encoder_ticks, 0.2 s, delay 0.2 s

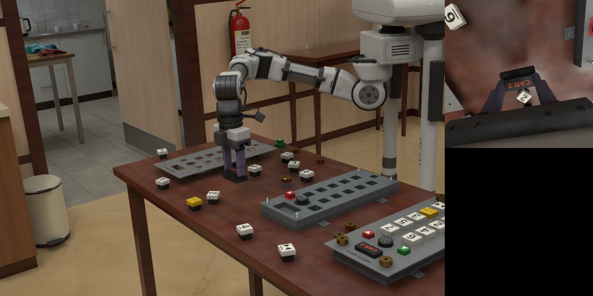R joints 20 107 -90 96 -73 88 47, 694 256 80, -1 0 -100, -49 87 0, 51. Torso joints 570. Base. Camera 781 1646 585, -4 -95 -30, -99 7 -8
2276,3260,1026,3144,1216,3055,2582,51,570,0,0,2048

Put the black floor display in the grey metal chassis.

2144,3287,1028,3116,1244,3063,2687,44,570,0,0,2048
